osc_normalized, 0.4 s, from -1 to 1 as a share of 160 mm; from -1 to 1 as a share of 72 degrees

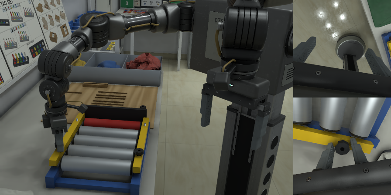R 643 -291 99, 0 0 -100, 37 93 0, 37. L 564 288 371, 0 0 -100, 0 -100 0, 110. Base. Camera 1097 598 691, -64 -66 -39, -73 68 3

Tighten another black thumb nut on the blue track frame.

[0.000, 0.001, 0.002, 0.000, 0.001, 0.379, 0.33, 0.000, 0.000, 0.000, 0.000, 0.000, 0.000, -1.00, 0.000, 0.000, 0.000]
